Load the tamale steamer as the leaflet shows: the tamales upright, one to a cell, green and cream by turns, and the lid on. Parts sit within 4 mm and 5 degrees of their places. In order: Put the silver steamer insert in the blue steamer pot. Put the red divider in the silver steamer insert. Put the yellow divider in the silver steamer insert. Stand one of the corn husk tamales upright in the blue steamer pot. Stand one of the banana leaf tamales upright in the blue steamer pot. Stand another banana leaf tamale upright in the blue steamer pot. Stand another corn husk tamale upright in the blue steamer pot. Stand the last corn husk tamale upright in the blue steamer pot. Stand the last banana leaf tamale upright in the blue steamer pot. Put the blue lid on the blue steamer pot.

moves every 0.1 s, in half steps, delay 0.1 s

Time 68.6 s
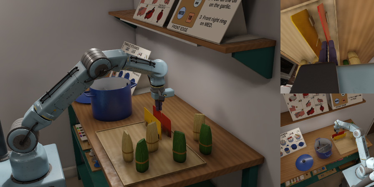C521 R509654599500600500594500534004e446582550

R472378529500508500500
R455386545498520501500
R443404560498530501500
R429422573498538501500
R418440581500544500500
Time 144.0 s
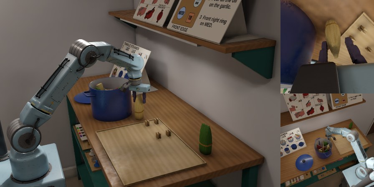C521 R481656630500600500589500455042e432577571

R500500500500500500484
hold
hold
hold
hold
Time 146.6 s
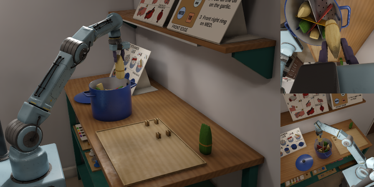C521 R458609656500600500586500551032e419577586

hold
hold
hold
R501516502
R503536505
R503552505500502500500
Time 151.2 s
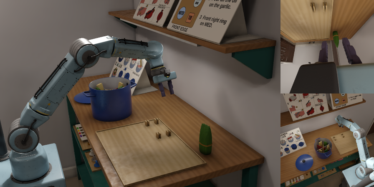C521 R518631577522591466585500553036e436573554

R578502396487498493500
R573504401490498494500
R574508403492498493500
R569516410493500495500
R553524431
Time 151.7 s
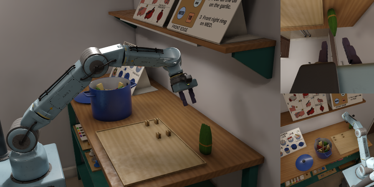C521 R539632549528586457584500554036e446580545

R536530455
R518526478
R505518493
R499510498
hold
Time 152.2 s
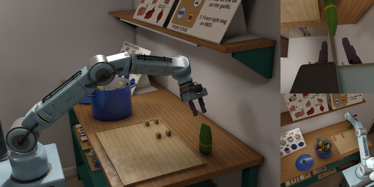C521 R545638540528585456584500554036e453587542

hold
R501498502
hold
hold
R506516495500498500507
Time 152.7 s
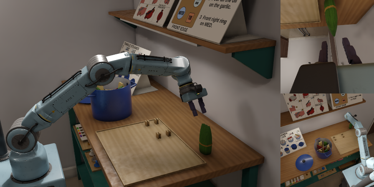C521 R545638541528585456584500554036e452587542

R512532487
R517546480
R518550478
R518552473
R516548474
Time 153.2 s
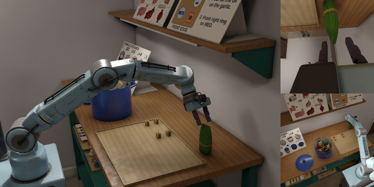C521 R549649536528585456584500555043e456592540

R514534484
R512522492
hold
R502504499
hold
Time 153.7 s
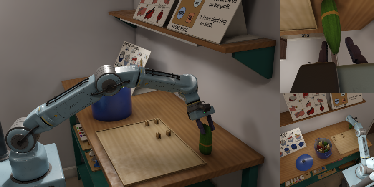C521 R552655533528585456584500555043e459597538

hold
R500500500499500498483
hold
R500500500500500500500
hold
hold
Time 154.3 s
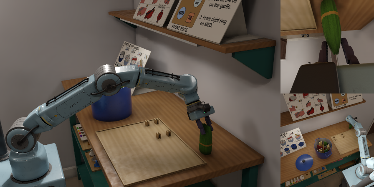C521 R552655533529585456584500555033e459597538

hold
R500498500500500500490
R500480500
R497462504
R487456515500498500500
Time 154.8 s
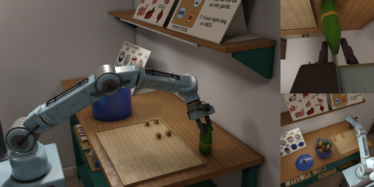C521 R552654533529585456584500555032e459596538

R474462533e479466506
R454470561500496500500
R434480582500494500500
R422488595500490500500
R421492597500488500500
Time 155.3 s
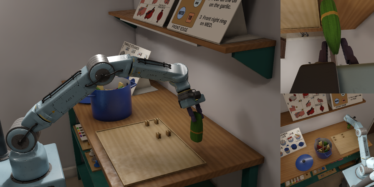C521 R542645545530585457582500558032e451585542

R418496601500488500500
R419496603500488500500
R418496601501486502500
R420498600501486502500e461474529
R420500600500486500500e465480529
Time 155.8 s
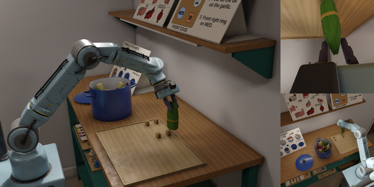C521 R520644572536585461574500567032e437572552

R420500600500486500500
R422498599500488500500
R420500600500488500500
R422502599500488500500
R424504594500490500500
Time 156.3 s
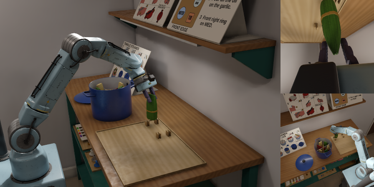C521 R498644600541585466565500576032e427568562

R435520581501494502500
R449538563501496502500
R471544537
R486540516
R493540508
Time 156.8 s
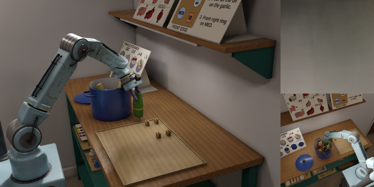C521 R483650619541586470560499580032e424570571

R494538505
R494532505
hold
hold
hold
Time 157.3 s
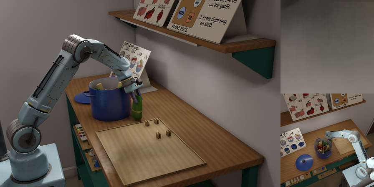C521 R483653619537590475560498580032e427571570

R491522504484500486515
R491522504484500486511
hold
R496514502
R498496501493500495500
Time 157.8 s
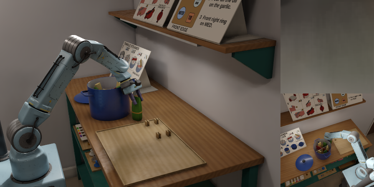C521 R482656620539588472560499580043e426572572

R494472501504500507500
R490452503519500524500
R491442504533500544500
R496446504538500548500
R497448504532500542500
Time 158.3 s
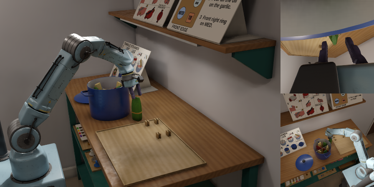C521 R480645621513599491560500580043e429570561

R496462502521500528500
R501484502511500513500
hold
R500500500
hold
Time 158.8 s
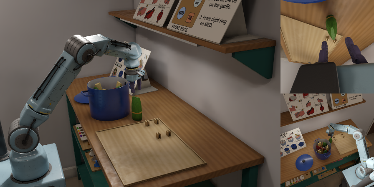C521 R480640621500600500560499580043e432570557

hold
R497524499498502501500e510508497
R497546499
R499562498500502500500
R499564498
R501554502
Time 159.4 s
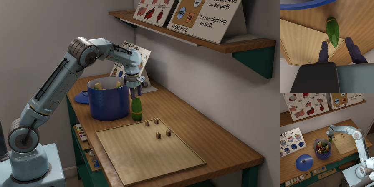C521 R479652621500600500561500579043e436573557

R503534505
R502514504
hold
hold
R500500500500500500483
hold
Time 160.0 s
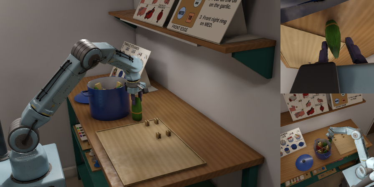C521 R480657622500600500561500579043e437575558

hold
hold
hold
hold
R500496500
R500478500500500500490
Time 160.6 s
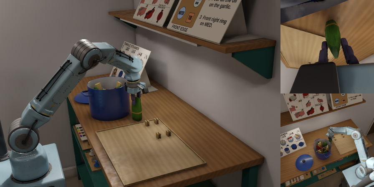C521 R480657622500600500561500579032e437575558

R500454500
R500422500
R501396502
R498378505
R494372510500498500500
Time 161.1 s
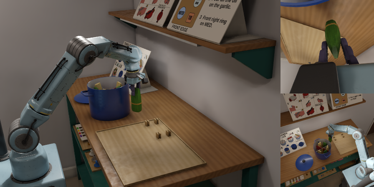C521 R480637622500600500561500579032e431569557

R483372524500488500500
R468380543498476501500
R450402565497462499500
R437428580499454498500
R426452593500448500500
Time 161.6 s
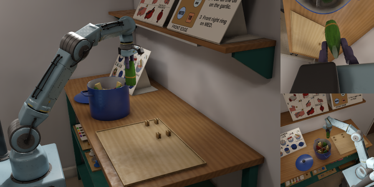C521 R472608631500600500547500588032e425568565

R419474603500446500500
R418496601500452500500
R421508597500460500500
R434522582500476500500
R450532561500490500500
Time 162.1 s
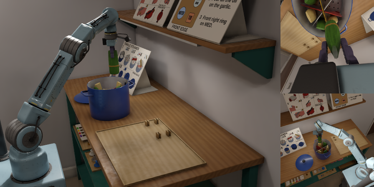C521 R451602657500600500504500600032e418576586

R473528531
R488520513501500502500
R499512503
R502508499
hold
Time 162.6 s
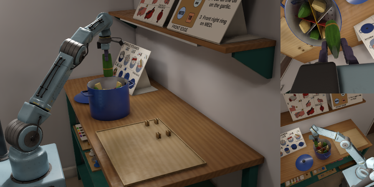C521 R444609665500600500499500600032e416579592

hold
hold
hold
R500518500
R498538501500502500500
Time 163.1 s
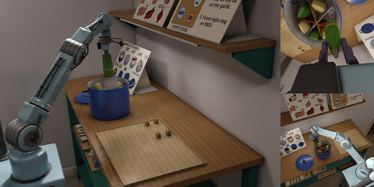C521 R444610665500600500499500600032e416579591

R500556500e523498479
R500564500
R500572500
R497572499
R499570498
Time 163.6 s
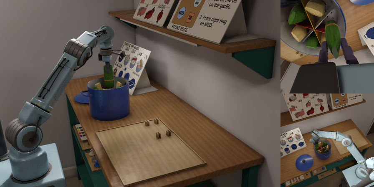C521 R444629666500600499500501600032e422579587

R502570499
R500568500
R497558499
R499538498
R500522500
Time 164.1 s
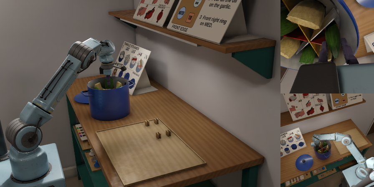C521 R444645665500600499500501600032e426582587

R500514500
R500512500
hold
hold
R500504500500500500500
hold
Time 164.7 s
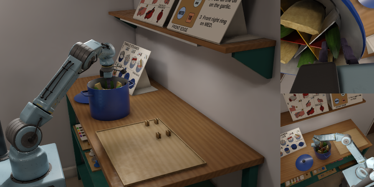C521 R444648665500600500500500600032e427583587

hold
R500500500500500500500
hold
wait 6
R500500500500500500515
R500500500500500500504
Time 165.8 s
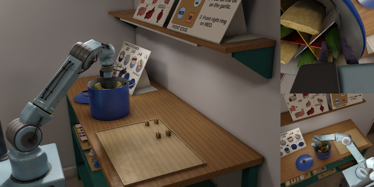C521 R444648665500600500500500600036e427583586

hold
R500490500
R501472497
R499450498
R497434504500502500500
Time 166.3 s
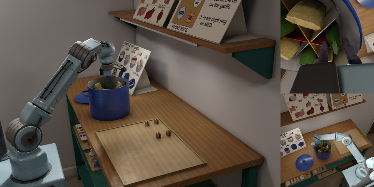C521 R444642665500600500500500600036e426581586

R486444521499514503500
R468462543499530507500
R453484559501544511500
R448494566504554512500
R451500567504562512500
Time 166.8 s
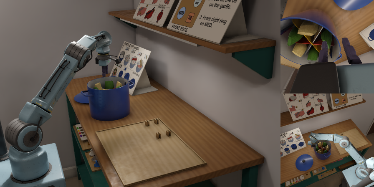C521 R436633675494600502526500597036e420583593

R452502564506564513500
R454500561508564512500
R457498557510564511500
R458502559510564511500
R461502557511562508500
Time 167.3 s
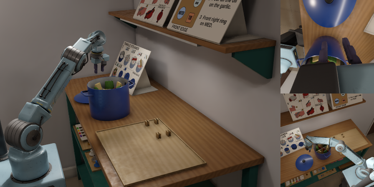C521 R422633693488598516580500560036e412591605

R460502558513562507500
R458506559514564506500
R459518561515564504500e470508520
R459530561514562502500e465514524
R463550556513560500500e463518529
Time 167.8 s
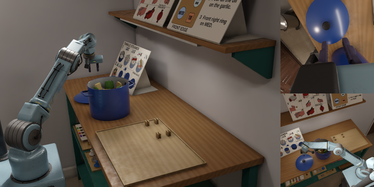C521 R412635708496595532599500511036e405593610

R469572549511552499500
R478578533508534498500
R487572518504516500500
R496546504
R502526499
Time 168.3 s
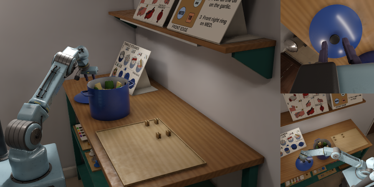C521 R406653717508592538598500479036e398599616

R500512500
R500504500
hold
hold
R498520496500500500516
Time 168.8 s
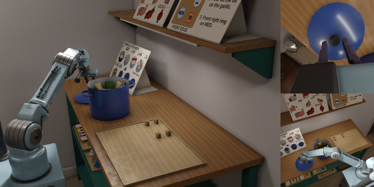C521 R406656717508592538598500479036e399599616

R496546493
R497564495
R498564496
R501554497
R505534497
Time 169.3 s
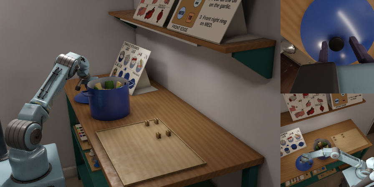C521 R405669716508592538598500479052e400602617

R504516498
hold
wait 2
R500500500500500500460
R500500500500500500460
R500500500500500500460
